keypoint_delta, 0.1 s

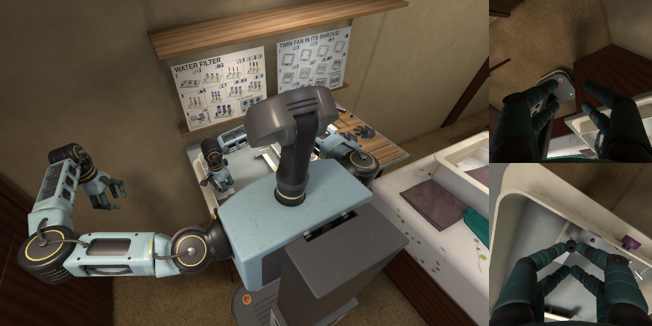R -136 757 604, 5 100 7, -80 0 60, 11, tips 18 -12 131, 19 14 131, -19 6 128, -19 -8 129. L -496 651 471, 18 98 -1, 7 0 100, 33, tips 18 25 131, 19 -25 131, -19 -25 131, -19 25 131. Base. Camera 828, -4 72 70, 100 6 0

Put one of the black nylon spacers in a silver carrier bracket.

R500508500491499506508499493t500505498i500492497m500499500r500501500 L500500500500500496500500505i500500500m500500500r500500500 B500500500
